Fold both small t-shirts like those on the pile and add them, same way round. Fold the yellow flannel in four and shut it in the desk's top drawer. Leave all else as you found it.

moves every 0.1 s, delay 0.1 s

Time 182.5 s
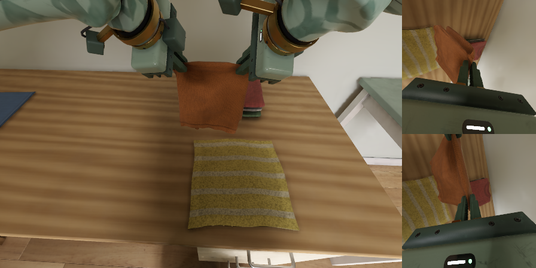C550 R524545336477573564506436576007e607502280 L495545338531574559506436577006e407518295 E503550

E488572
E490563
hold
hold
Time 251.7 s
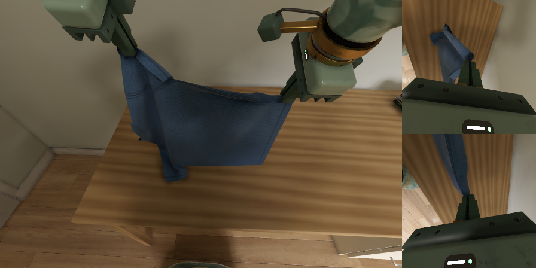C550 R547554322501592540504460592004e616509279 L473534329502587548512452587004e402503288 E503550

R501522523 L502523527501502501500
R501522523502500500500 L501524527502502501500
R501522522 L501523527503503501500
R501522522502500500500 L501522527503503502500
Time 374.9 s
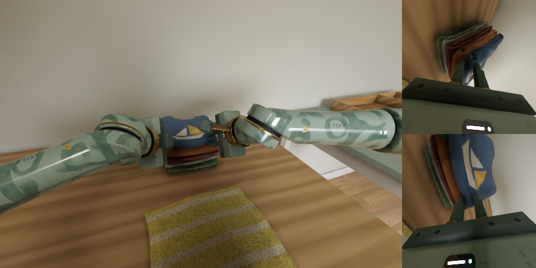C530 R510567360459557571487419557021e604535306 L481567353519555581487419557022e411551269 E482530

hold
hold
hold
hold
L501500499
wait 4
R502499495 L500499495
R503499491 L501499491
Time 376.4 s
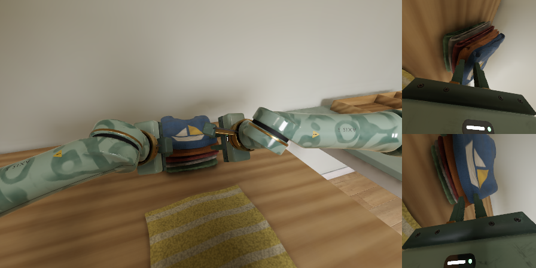C530 R512567355459557571487419557021e607535304 L481567348519555582487419557022e409551267 E482530

R507495484498500499500 L499496481
R509494483498500499500 L497494480498500500500
R511493482498500500500 L496492477
R512492482498500500500 L496492477498500500500
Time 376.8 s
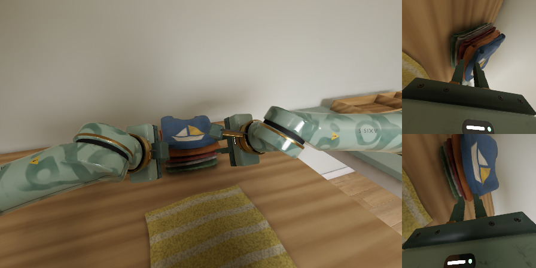C530 R516565348459558570487420559021e610534302 L480565340519556581487420559022e406550265 E482530

R508494488 L498494485
L500498495499500500500
hold
hold
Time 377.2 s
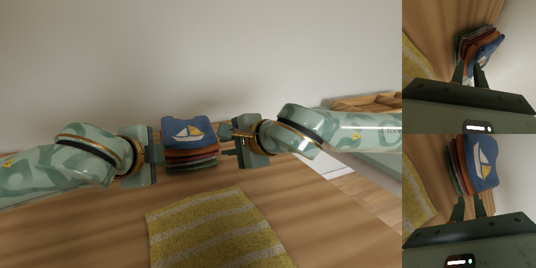C530 R518563345459559569487421560021e613534299 L480563335519557580487421560022e403548264 E482530

L500499499
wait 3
R500498499 L500499499
hold
hold
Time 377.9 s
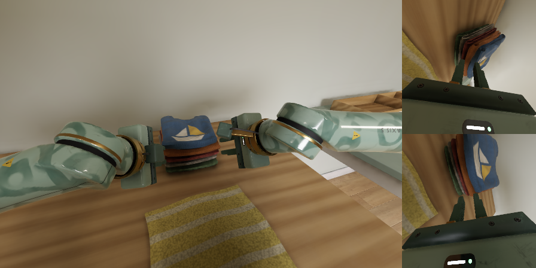C530 R518563345459559569487421560021e613533299 L480563335519558580487421560022e403548264 E482530

hold
B498498500
B492492500
B483484500
B474475500
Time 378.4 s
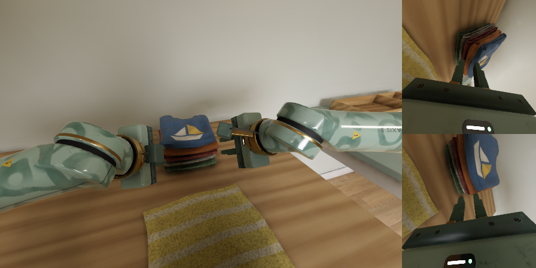C530 R519563345459560569487421560021e613533300 L480564335519558579486421560022e403548264 E482530

B468470500
B465466500
B464465500
B465466501
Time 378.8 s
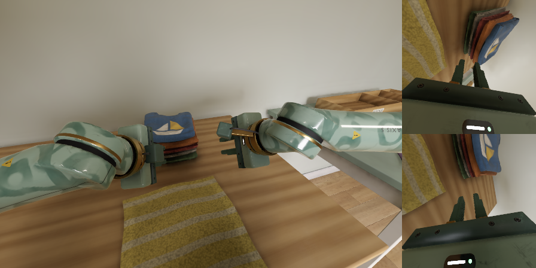C530 R518563345459559569487421560021e611533301 L480563335519557580487421560022e401548265 E482530

B469470500
B475476500
B483483500
R499500500 B492492500
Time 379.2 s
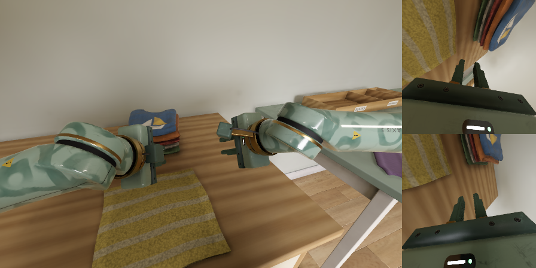C530 R518563345459559569487421560021e612533300 L480563335519558580487421560022e402548265 E482530

hold
hold
hold
hold
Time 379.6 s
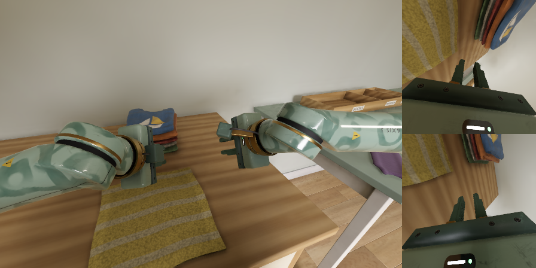C530 R518563345459560569487421560021e613533299 L480563335519558580487421560022e404548264 E482530

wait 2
E505503
E525514
E551528
E569538
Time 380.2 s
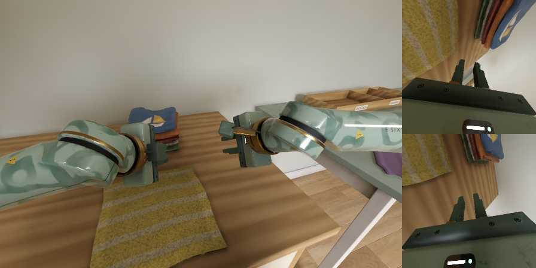C531 R521563344461559570488421560021e615533297 L482563335521558579488421560022e404547267 E483531

E565536
E543524
hold
hold
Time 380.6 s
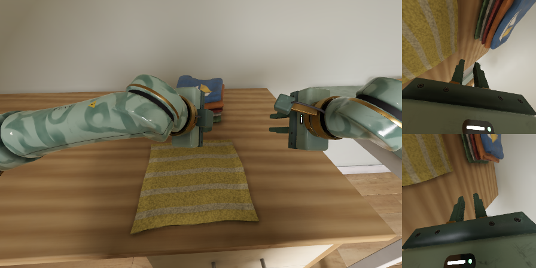C539 R551560337480559578504421561021e629530267 L511560339541558571504421561022e418544292 E498539

hold
hold
hold
hold
R493500504494501498508 L491500502495497504508
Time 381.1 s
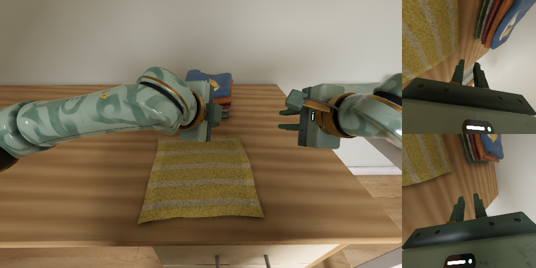C540 R554559336483559578506421561021e630529264 L514559339542558570506421561022e420544295 E500540

R486501508488501497500 L483500504489495507500
R482501509486501496500 L479501506487494508500
R483502508486502496500 L480502505487493508500
R484503507486502496500 L480503504487493509500
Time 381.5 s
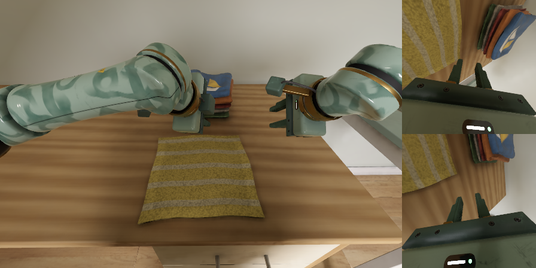C540 R548560340487572568504432573029e624525272 L507560341532571563508432573030e420538295 E500540

R484504508486502496500 L480504505487493509500
R484505508486502496500 L481505505487493509500
R484506507486502497500 L481505505487494508500
R485506506486502497500 L482506504487494508500
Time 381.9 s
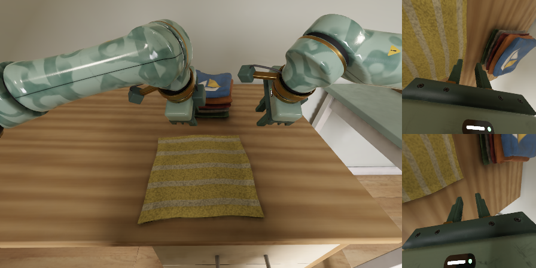C540 R541562343493586551503449586029e612520281 L499563343516585550508449586030e422531295 E500540

R486507507486501496500 L482506504487494508500
R486508507487501496500 L482507504487494508500
R486508506487500497500 L483508504487494506500
R486511505487499499500 L483511504487495504500
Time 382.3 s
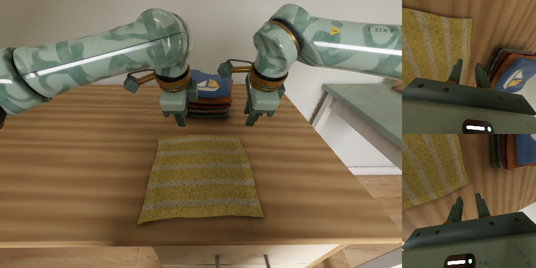C540 R535566346499595532502468595029e599518289 L491566345502595532505468594030e425527295 E500540

R487515505488498500500 L484515504487496501500
R488520505488497499500 L484520504487496499500
R488522505488497499500 L484523503488496499500
R488525505488497500500 L484525503488497500500
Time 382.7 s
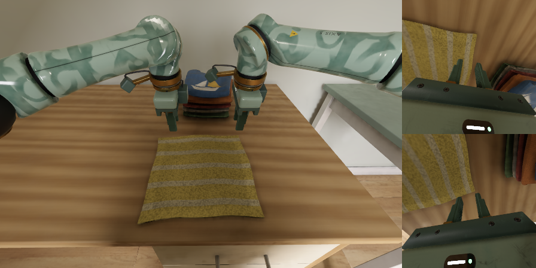C540 R529573348500599514498486599029e587520294 L484573346500599513499487599030e426529296 E500540

R489524504488498500500 L486524503489497500500
R493515502493499500500 L492515502493498500500
R497505500498499500500
L500499499500500500500
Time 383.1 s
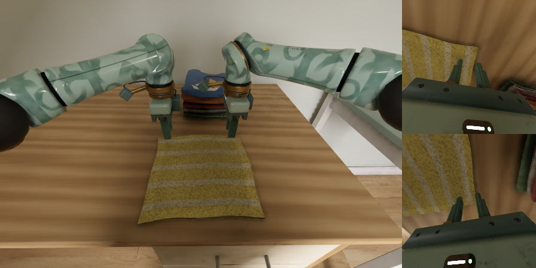C540 R526582350500600500496500600029e577525297 L480582347500600500495500600030e428534296 E500540

hold
hold
R500504499 L500504499
R501509499 L500508499
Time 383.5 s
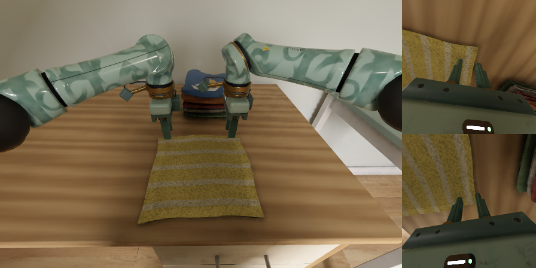C540 R526582350500600500495500600029e577525298 L480582348500600500496500600030e428534297 E500540

R501512500 L500511500
R500512500 L500512500
R499511500 L500512500
R500510499 L500510500
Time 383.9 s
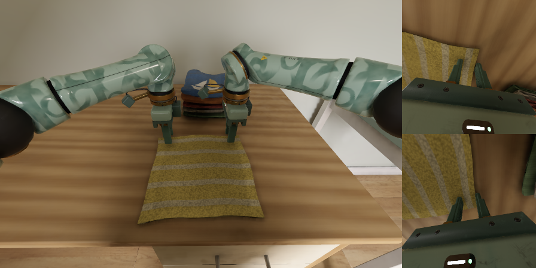C540 R526587350500600500495500600029e577528298 L480587348500600500495500600030e427537297 E500540

R500506500 L500506499
hold
L500503500
hold
R500502500500500500493 L500502500500500500493
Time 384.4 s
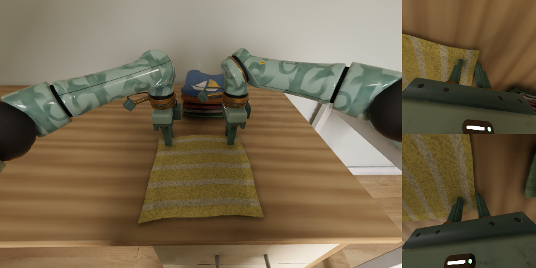C540 R526589350500600500495500600029e577529299 L479589348500600500495500600030e427539297 E500540

hold
R500502500500500500493 L500502500500500500493
hold
R500502500500500500493 L500503500500500500493
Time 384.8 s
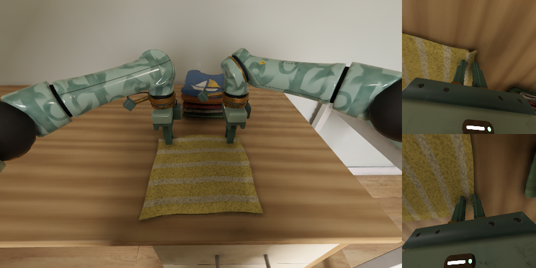C540 R526589350500600500495500600017e577529299 L480589348500600500496500600017e427539297 E500540

hold
R500502500500500500496 L499503500500500500496
hold
R501503500500500500497 L499503500500500501497
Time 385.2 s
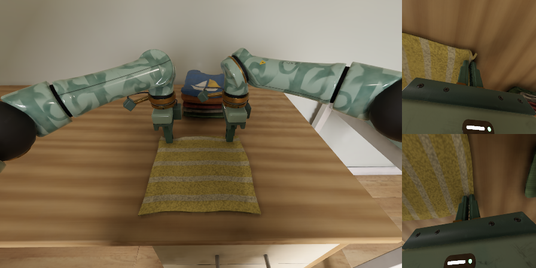C540 R526589350500600500495500600004e577529299 L480589348501600500496500600005e427539297 E500540

hold
hold
hold
R500496500498500499500
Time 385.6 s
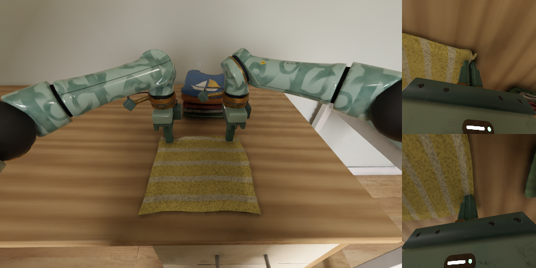C540 R526589350499600500495500600000e577529299 L480589348500600500496500600004e428539297 E500540

R500490500496500499500 L499503500500500500504
R500491500497500500500
hold
hold
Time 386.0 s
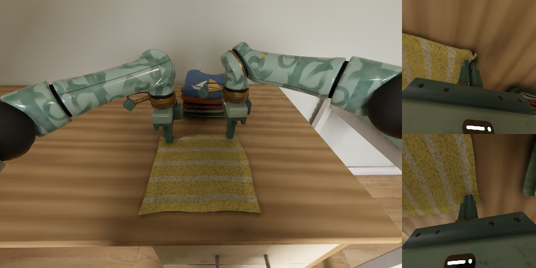C540 R526586350500600497495503600000e575528299 L480589348501600500496500600004e427539297 E500540

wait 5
R500500500
hold
R500501500
hold
R500500500
R500499500500500500536
R500499500499500500500
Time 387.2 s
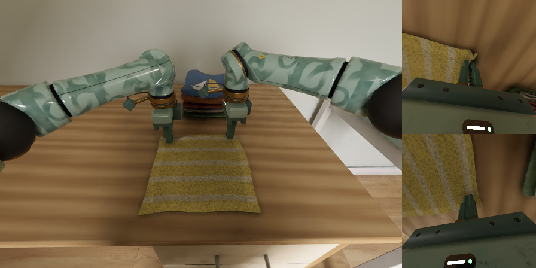C540 R526586350500600497495503600000e575528299 L480589348500600500496500600004e427539297 E500540

R500500499498500500500
R499500499498500500500
R499500499498500500500
R500500500
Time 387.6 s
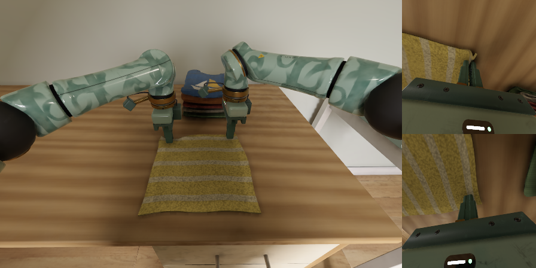C540 R526586350500600494495506600006e574528299 L480589348500600500496500600004e427539297 E500540

hold
hold
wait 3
R500502503
R500505507
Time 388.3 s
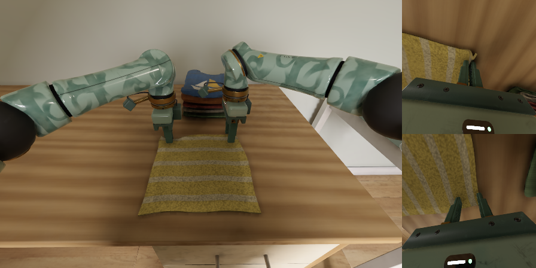C540 R526586350500600494495506600036e574528299 L480589348500600500496500600004e427539297 E500540

R500507506
R499508502
hold
R500503500
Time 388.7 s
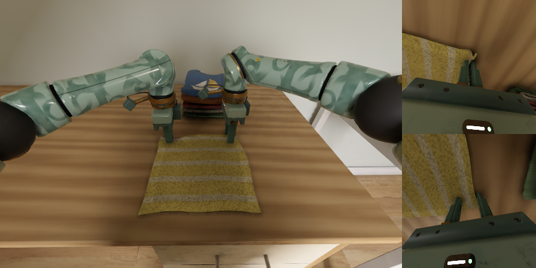C540 R526589352500600494496506600036e572530299 L480589348500600500496500600004e427539297 E500540

hold
hold
R500503500499500500497
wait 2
R500503499500500500497
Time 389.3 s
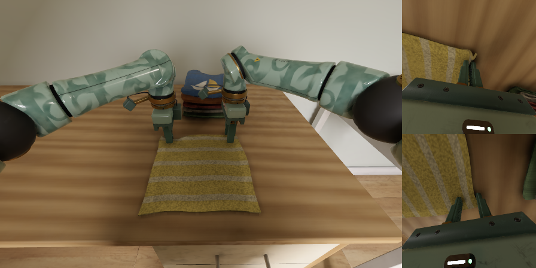C540 R526589352500600493496507600033e571530299 L480589348501600500496500600004e427539297 E500540

hold
R500503499499500500497
hold
R500503499499500500497
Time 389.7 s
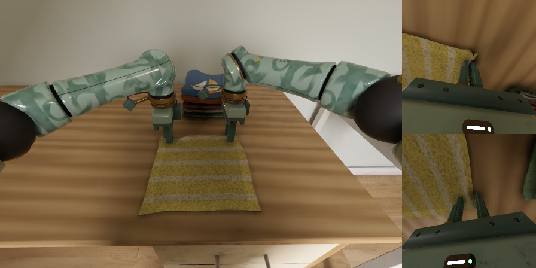C540 R526589352500600494496506600027e571530299 L480589348501600500496500600004e427539297 E500540

hold
R500503499500500500497
hold
R500503499499500500497
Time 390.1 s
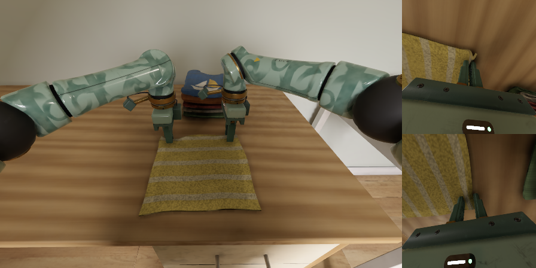C540 R526589352501600493496507600022e571530299 L480589348501600500496500600004e427539297 E500540

hold
R500503500499500500497
hold
R500503499500500501497
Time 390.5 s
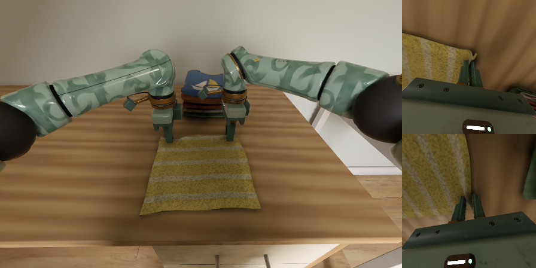C540 R526589352501600493495507600017e571530299 L480589348501600500496500600004e427539297 E500540

hold
R500503500500500500497
hold
R500503500499500500497
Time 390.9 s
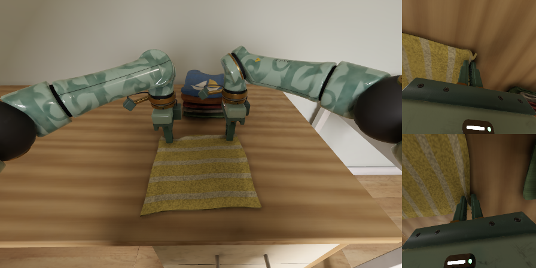C540 R526589352500600494495506600011e571530299 L480589348500600500496500600004e427539297 E500540

hold
R500502499500500500497
hold
R500503500
